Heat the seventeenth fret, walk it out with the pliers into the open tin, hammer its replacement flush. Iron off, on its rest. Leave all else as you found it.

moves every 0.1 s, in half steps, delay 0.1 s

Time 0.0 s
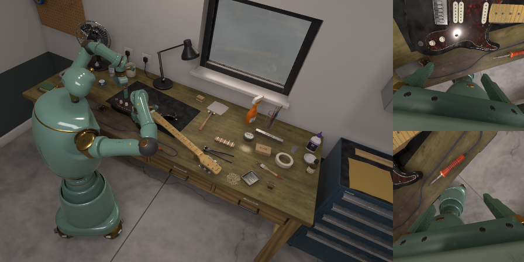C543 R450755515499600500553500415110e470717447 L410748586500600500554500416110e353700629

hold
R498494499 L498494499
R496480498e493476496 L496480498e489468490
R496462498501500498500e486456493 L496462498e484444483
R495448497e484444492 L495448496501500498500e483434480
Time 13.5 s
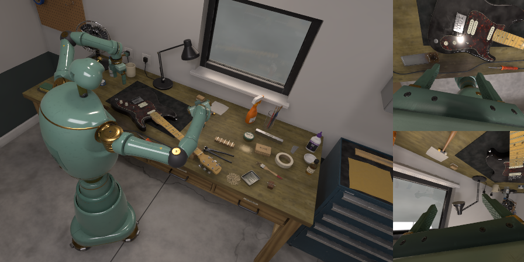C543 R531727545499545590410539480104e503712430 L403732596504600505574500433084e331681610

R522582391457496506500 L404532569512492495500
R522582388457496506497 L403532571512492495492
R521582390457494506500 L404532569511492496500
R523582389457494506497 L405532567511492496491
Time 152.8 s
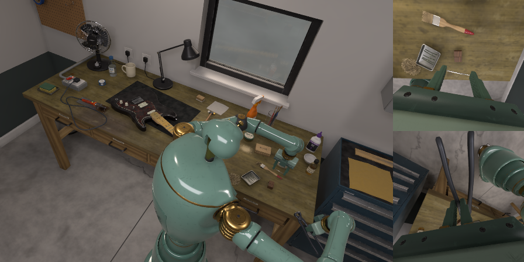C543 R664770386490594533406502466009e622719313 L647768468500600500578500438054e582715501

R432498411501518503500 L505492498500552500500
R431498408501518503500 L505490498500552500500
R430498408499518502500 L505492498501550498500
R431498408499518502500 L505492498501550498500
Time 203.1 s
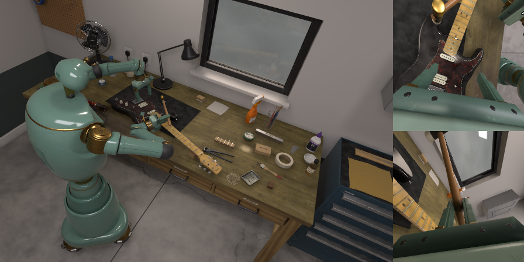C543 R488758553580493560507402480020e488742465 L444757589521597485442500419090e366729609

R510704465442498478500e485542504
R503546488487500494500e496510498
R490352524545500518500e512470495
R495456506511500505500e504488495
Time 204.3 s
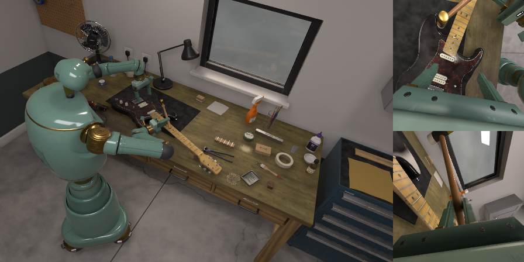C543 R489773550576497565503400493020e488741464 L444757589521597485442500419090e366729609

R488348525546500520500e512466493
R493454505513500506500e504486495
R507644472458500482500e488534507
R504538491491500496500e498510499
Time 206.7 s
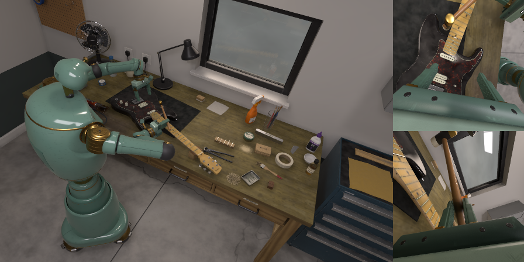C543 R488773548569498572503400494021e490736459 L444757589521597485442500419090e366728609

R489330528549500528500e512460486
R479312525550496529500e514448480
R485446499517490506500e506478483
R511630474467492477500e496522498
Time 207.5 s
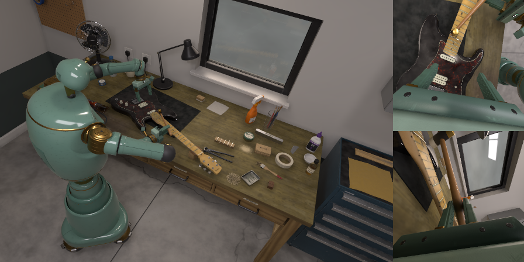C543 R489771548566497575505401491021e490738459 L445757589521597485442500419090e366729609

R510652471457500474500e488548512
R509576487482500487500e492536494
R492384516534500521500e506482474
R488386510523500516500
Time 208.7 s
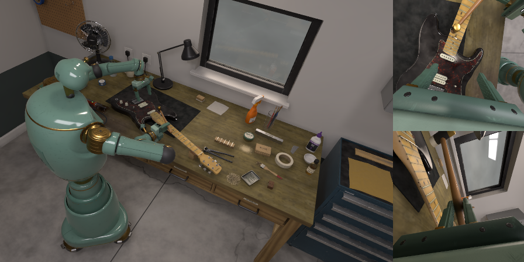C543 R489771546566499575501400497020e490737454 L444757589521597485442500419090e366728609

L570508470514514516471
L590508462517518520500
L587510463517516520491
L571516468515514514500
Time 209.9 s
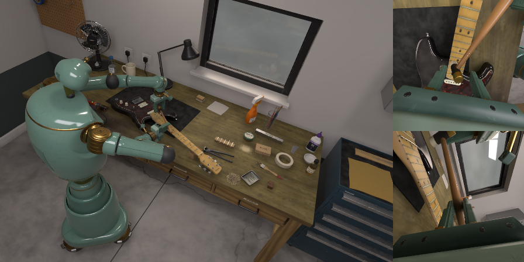C543 R489771546566499575501400497020e490737454 L469773579500600500429500430052e397726581

L500498500500500500460
L500498500500500500460
L499498497500500500465
hold
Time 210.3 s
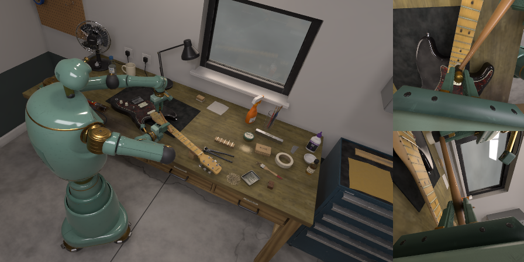C543 R489772546566499575502400498021e490736454 L469773579500600501429500430019e397726581

hold
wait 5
R500498500500500500521
hold
hold
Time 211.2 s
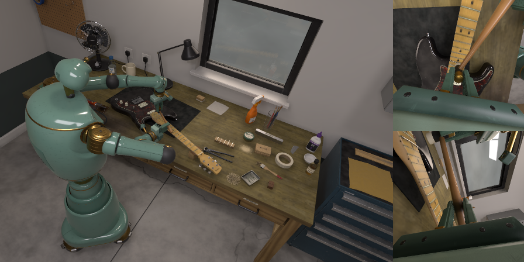C543 R489771546566500575502400498021e490736454 L469773579500600501429500430018e397726581

hold
hold
hold
R499498497498506499500
R498498495498518499500
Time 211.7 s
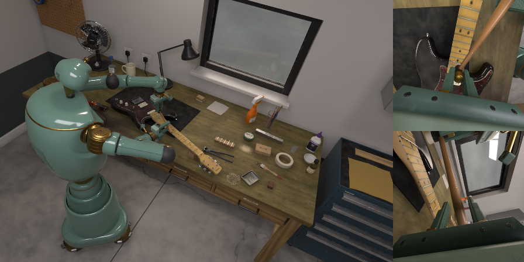C543 R489771546566499575502400498042e490736454 L469773579500600500429500430018e397726581

R498498495497526496500
R498498495497528496500
R498498495498522499500e489532522
hold
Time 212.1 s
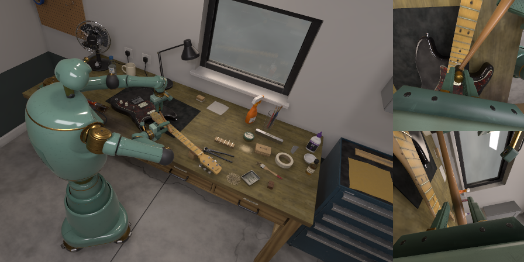C543 R489771545577500564500400500042e488744457 L469773579500600500429500430018e397726581

L500498500
hold
R498500499500500500460
R498500499500500500460
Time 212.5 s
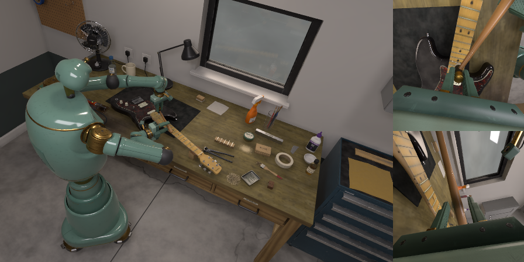C543 R489771545580500560500400500042e488745459 L469773579500600500429500430018e397726581

R500498500500500500467
R500498500
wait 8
R497496501501500498500
hold
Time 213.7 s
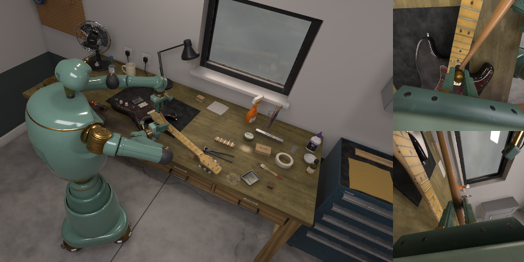C543 R489771545580501560501400500021e488745459 L469773579500600500429500430018e397726581

hold
hold
L499500497500500500524
hold
R499498502
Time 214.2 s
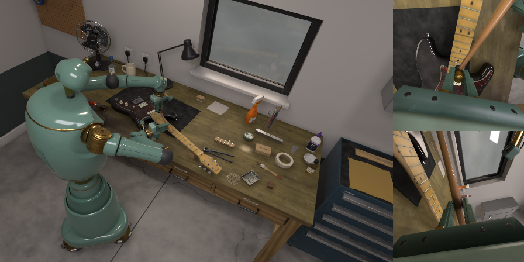C543 R489771545580500560500400500021e488745459 L469773579500600500429500430020e397726581

hold
hold
hold
L497478501
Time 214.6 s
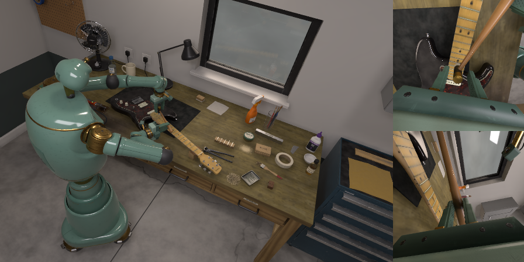C543 R489771545580500560500400500021e488745459 L469773579500600500429500430042e397726581

L495442502500498500500
L481428506497496496513
L459442516492492489500
L437466525487488485531
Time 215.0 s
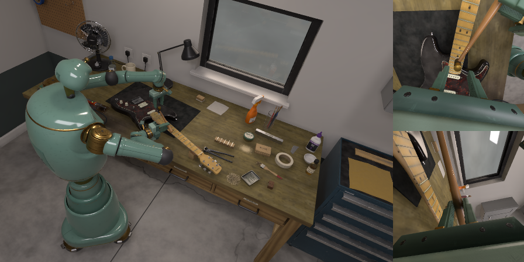C543 R489771545580500560500400500021e488745459 L467762580502600499430501429054e396722584

L422482533484486483500
R500498504502498501500 L414488534484484483517
R503498513502494501500 L415490532484484483500
R503498513500492500500 L433492523486486487500
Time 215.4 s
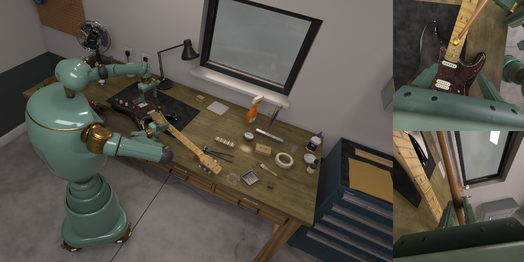C543 R489771546579500561500400500021e488745459 L451758587517598490438502421090e377725603

R501498507 L465496512
L490500502496498500500
hold
hold
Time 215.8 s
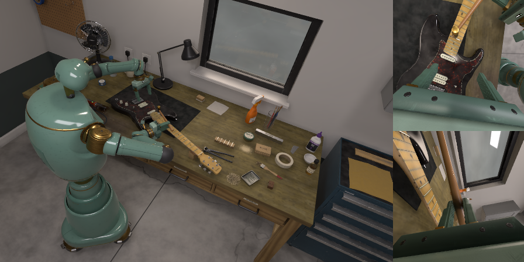C543 R490771548577500564500400501021e488743460 L444757589522597485442500418090e366728610

hold
hold
R498500499
hold
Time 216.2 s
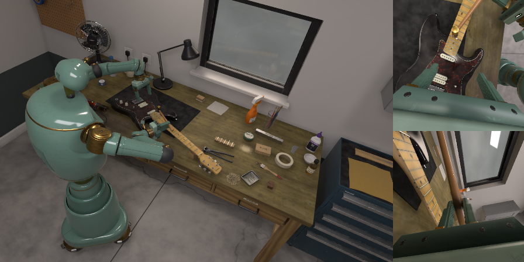C543 R489771548577500564500400501021e488743460 L444757589521597485442500418090e365728610

hold
hold
R496464507514500507500
R493430514529500514500e503490504
R491416518534500517500e501488507
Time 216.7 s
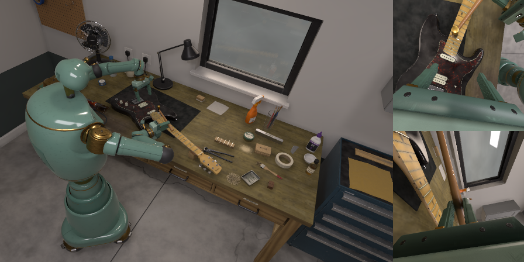C543 R489769548577499564501400497021e488743460 L444757589521597485442500418090e366728610

R493444514526500511500 Le501504498
R505590489479500488500e491524505
R514704467441500471500e484544505
R503548490486500493500e498510499
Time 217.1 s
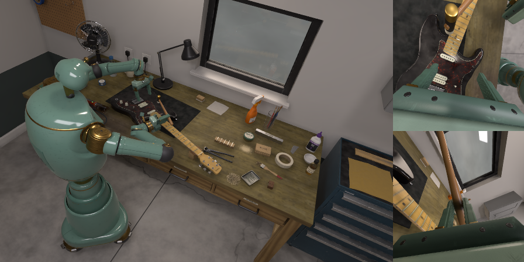C543 R489765550578497563505401489021e488743461 L444757589521597485442500418090e366729609

R489328528551500527500e513464497
R488316534550504529500e512462508
R499446515511506510500
R512628484460504482500e488532505
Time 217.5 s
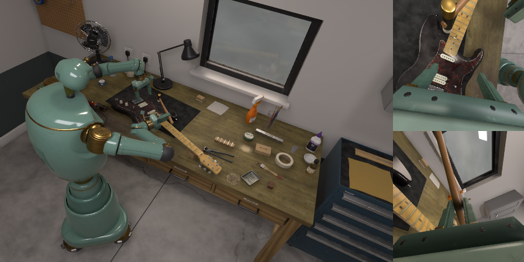C543 R488755552578496562512403479021e489741462 L444757589521597485442500418090e366728609

R515720461434500472500e482550500
R501554485486500493500e496514498
R490354524546502520500e511470501
R495456506510500507500e505486498
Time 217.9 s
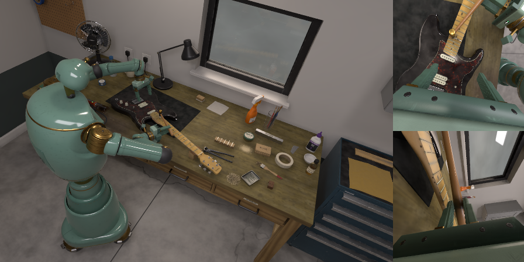C543 R490777549580502560502400501022e487747463 L445757589521597485442500418090e366729609

R503646470455498482500e488530501
R504538491491500496500e496512498
R495326533553502524500e511466505
R492316539549506526500e511462514 L496498500
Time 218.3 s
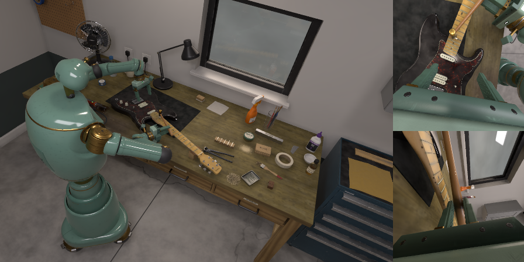C543 R490777549580502560502400501021e487747463 L445757589521597485442500418090e366729609

R498442517513508509500
R507628481461504485500e490530502
R509722453432498475500e485546495
R503548486485498495500e498510495
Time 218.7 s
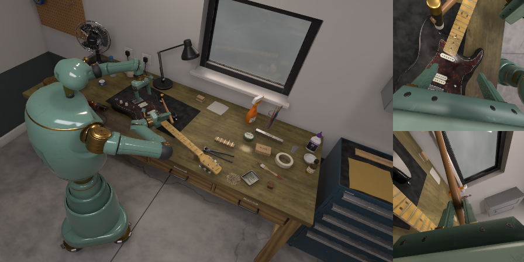C543 R490765553582503557509401492021e487745465 L444757589521597485442500418090e366729609

R495352529544502519500e509470504
R496456509511502505500e504488500
R500652464455496482500e487532498
R503568481482498491500e495516496
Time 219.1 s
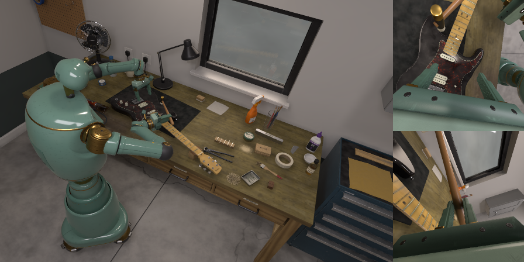C543 R490766553582505557509401495021e487744465 L444757589522597485442500418090e366729609

R499386520536500513500e511474496
R491392505526490506500
R490502466496478485500
R498540463486482482500
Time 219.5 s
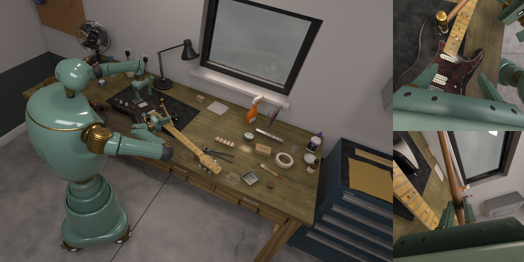C543 R490764551580502560508400494021e488743463 L444757589521597485442500418090e366729609

R503520484
hold
hold
R497468512510504507500
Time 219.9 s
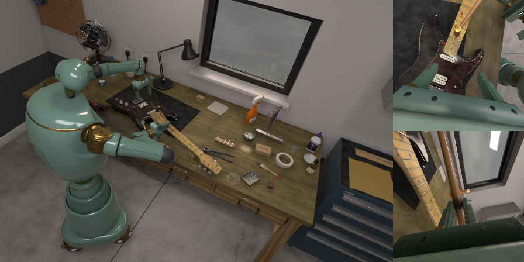C543 R490770547575500566500400501021e489741458 L444757589521597485442500418090e366729609

R497438523521506512500e500494518
R497424530524506514500e499490524
R495452524515506510500
R503596490471502490500e490526511
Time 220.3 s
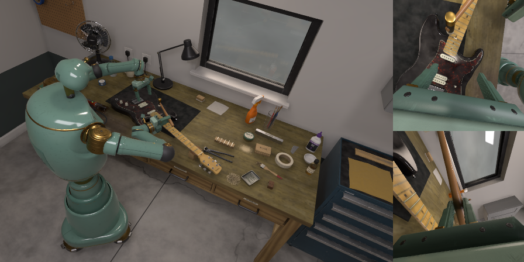C543 R489759551578498563507401489021e489740461 L444757589521597485442500418090e366729609

R510704462439498475500e483546507
R503548488487498494500e496512498
R491354527546502520500e512468499
R495462506506502505500e504488500
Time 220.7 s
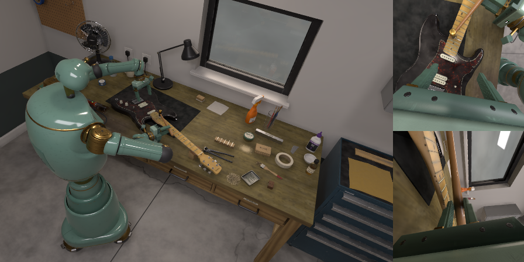C543 R490777549578503562500400505021e487745463 L445757589521597485442500418090e366729609

R504644469456498481500e487534503
R503544488490498493500e497512496
R493330532551502523500e511464501
R492318539546506525500e510460512
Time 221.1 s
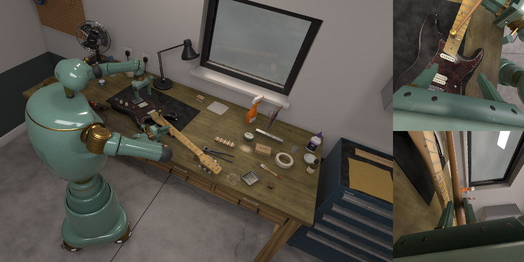C543 R490777549578503562500400505021e487745463 L445757589521597485442500418090e366729609

R499448515512506508500e500494513
R508628479461502485500e490532502
R509722453433498474500e482550500
R501554485485500495500e496512498
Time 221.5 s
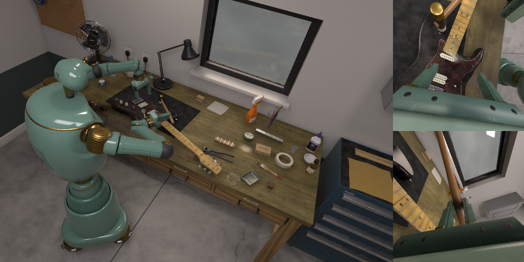C543 R490765553580504559507400498021e488742464 L444757589521597485442500418090e366729609

R493354528544502519500e511468501
R496460509508500506500e504486500
R501650467455496482500e488534501
R503572481480498490500e495518497
